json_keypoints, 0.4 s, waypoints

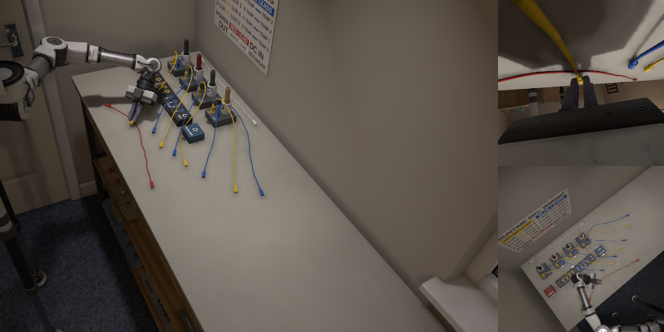R 649 118 876, -57 -50 -65, 66 -75 0, 10. Base. Camera 228 -1294 2047, 42 59 -69, 86 -49 10
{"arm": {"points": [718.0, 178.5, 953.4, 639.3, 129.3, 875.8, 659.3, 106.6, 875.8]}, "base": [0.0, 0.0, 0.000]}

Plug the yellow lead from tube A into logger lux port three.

{"arm": {"points": [717.1, 172.8, 1063.5, 667.3, 154.5, 955.4, 677.6, 137.2, 955.5]}, "base": [0.1, 0.0, 0.000]}
